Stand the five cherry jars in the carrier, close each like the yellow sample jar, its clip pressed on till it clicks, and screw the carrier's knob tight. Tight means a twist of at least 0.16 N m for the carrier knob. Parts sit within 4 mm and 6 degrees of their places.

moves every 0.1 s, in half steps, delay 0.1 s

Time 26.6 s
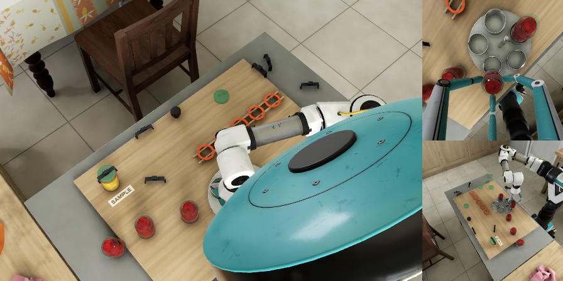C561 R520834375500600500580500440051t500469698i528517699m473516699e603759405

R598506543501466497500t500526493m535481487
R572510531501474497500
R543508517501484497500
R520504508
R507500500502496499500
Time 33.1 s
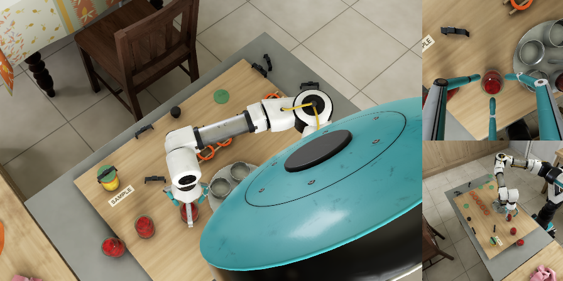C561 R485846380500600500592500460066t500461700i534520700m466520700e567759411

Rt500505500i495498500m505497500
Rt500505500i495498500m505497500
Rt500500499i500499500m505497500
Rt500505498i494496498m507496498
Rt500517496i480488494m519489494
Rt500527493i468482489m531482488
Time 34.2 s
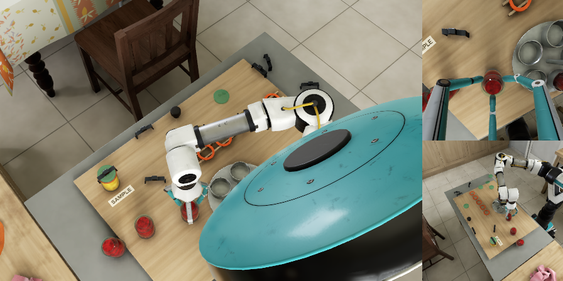C561 R485844380500600500591500459051t500468698i528517699m473516699e567758411

R570440561500526500500
R587450576500530500500
R596464585500532500500
R601474589502532499500
R603482590502534499500e619520476
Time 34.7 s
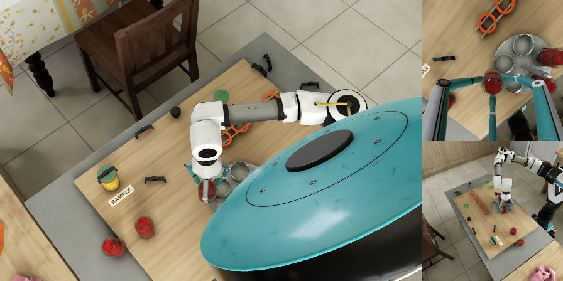C561 R501834395500600500582500443051t500468698i528517699m473516699e586756409

R602490591502532499500e610522470
R598498586500532500500e600526469
R588506578500528500500e584528470
R569512560502522499500
R546514539501516497500
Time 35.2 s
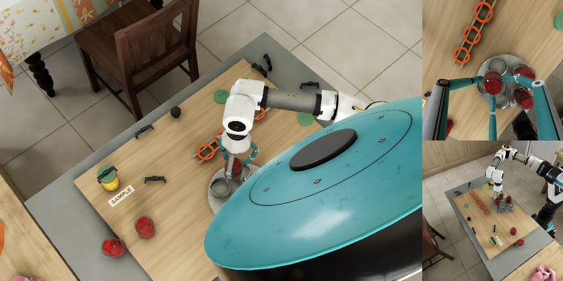C561 R521834413499600500567500426051t500468698i528517699m473516699e608761403

R525510519
hold
Rt500527493i465478487
hold
hold
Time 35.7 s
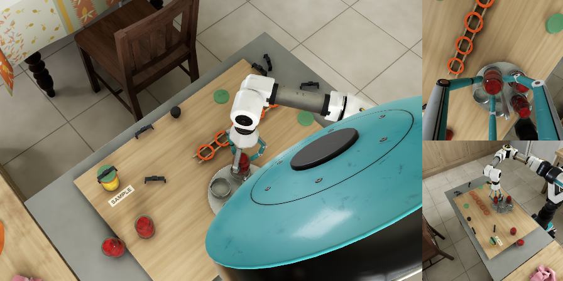C561 R526836417500600500563499422051t500468698i528517699m473516699e613763401

hold
Rm535481486
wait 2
R498506497
R498516497
R498530497
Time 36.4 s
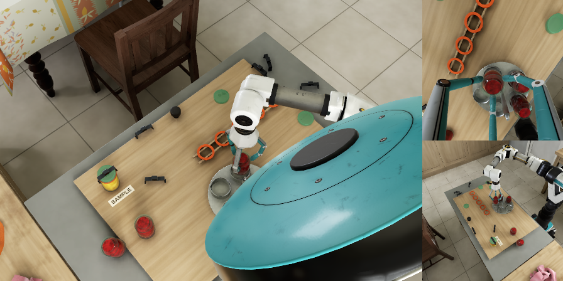C561 R526837417500600500563500423051t500468698i529517699m474516699e613763401

R499536496501500502500
R499536496
R499530496
R501518497
hold
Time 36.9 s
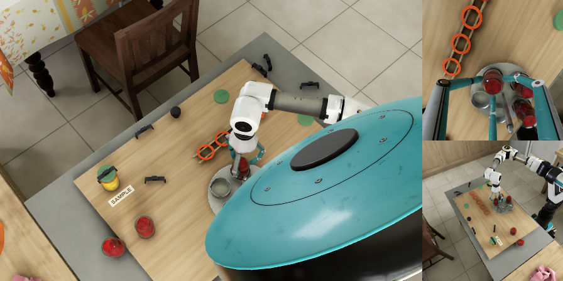C561 R525844417500600500563500423051t500468698i529517699m474516699e613766401

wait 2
R499498498t500513497i481489495m518490495
Rt500501500i500500501m500500501
R499494498t500499500i501500500m499500500
R501490497t500499500i501500500m499500500
R501478497t500498500i501500500m499501500
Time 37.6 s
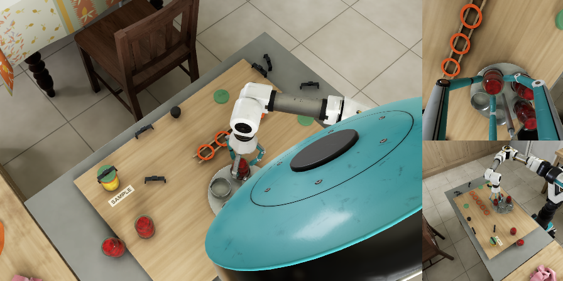C561 R525845417500600500563500422055t500467699i530518700m472517700e613766402

R497466495t500498500i502501500m499501500
R479450483t500492500i506504499m492505499
R457440468i505503500m492504500
R428446450m495502500e436464523
R402456433t500499501e415458531
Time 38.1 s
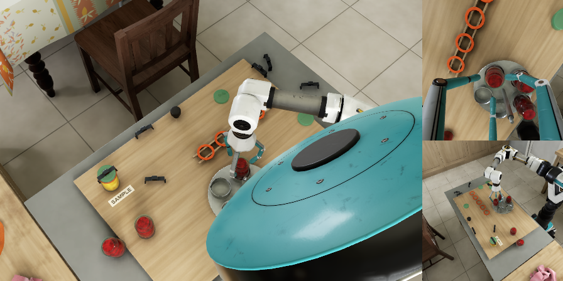C561 R523838415499600500563500422070t500459699i536521699m465521699e611764402

R388468423
R383476419
R382482418
R382484418e379472516
R382488418e374476510
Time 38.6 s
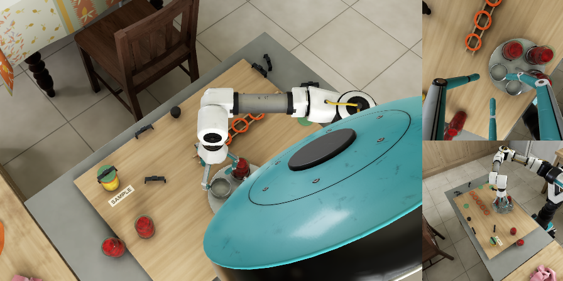C561 R501832401500600500563500422072t500458700i536521700m464521700e589756408

R382492418e371476502
R382496418
R381498416
R381502416
R382508418
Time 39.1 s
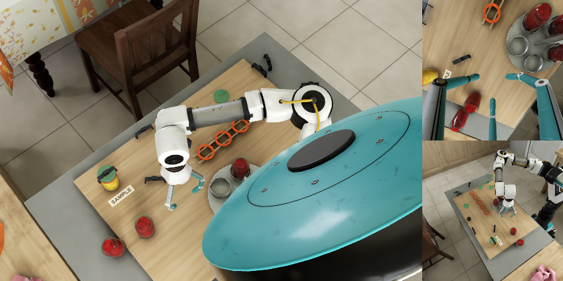C561 R476830385500600500563500422072t500458700i536521700m464521700e561750409

R388516423e379502470
R400522430
R426526446
R451526463
R475516481
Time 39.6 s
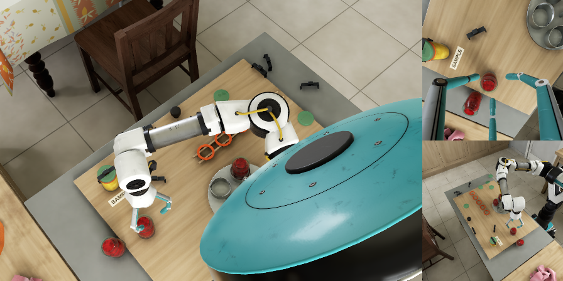C561 R454834370501600500563500423072t500458700i536521700m463521700e536751403

R489508491
hold
hold
hold
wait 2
R501508497
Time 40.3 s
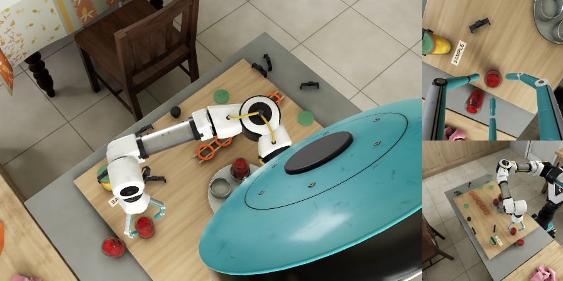C561 R451837368500600500563500423072t500458700i536521700m463521700e532752402

R499518496
R501534494
R501542494
R501542494
R499536496
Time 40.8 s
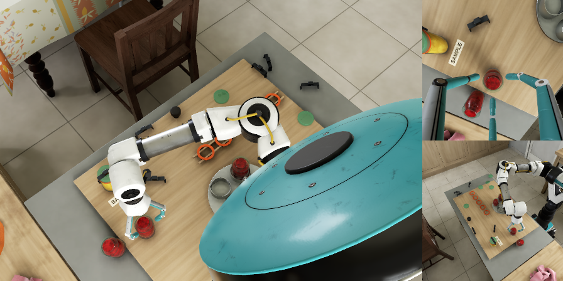C561 R451841368500600500563500423072t500458700i536521700m463521700e532754402

R501522497
hold
hold
hold
hold
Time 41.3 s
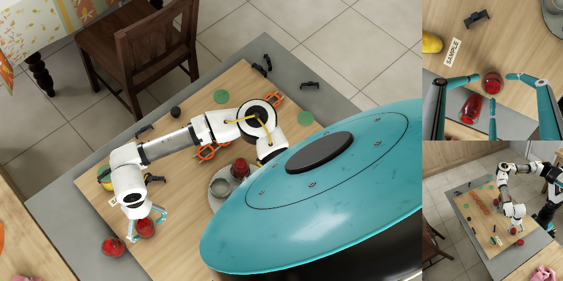C561 R451846368500600500563500423072t500458700i536521700m463521700e531757402

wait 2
Rt500505500i496497500m504497500
hold
Rt500505500i496497500m505497500
Rt500505500i495497500m505497500
Rt500505500m505497500
Rt500505500i495498500m505497500
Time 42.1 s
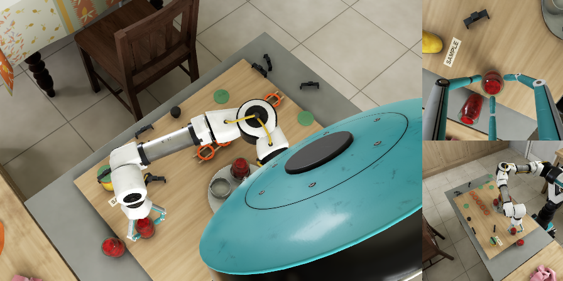C561 R451846368500600500563500423058t500465700i531518700m469518700e531757402

Rt500501500i498499500m502499500
Rt500511497i486492496m514492496
Rt500522494i473484491m527484491
Rt500529491i464479486m536479486
R501490497
R503478498500502500500
R521466503500508500500
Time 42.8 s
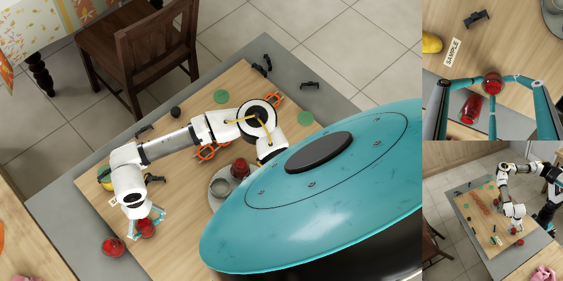C561 R451846368500600500563500422051t500469698i528517699m472516699e531757403

R554458509500518500500m536479486
R589454518502528499500
R614458523500536500500e611474529
R626464526500540500500e626474526
R633470526499540498500
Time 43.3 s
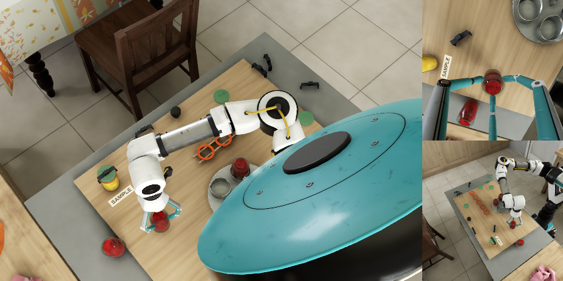C561 R465838371499600500549501413051t500469698i528517699m472516699e544752406

R634474528499542498500
R636480527501542497500
R636484527501542497500
R636488527501540497500
R633492526499540498500
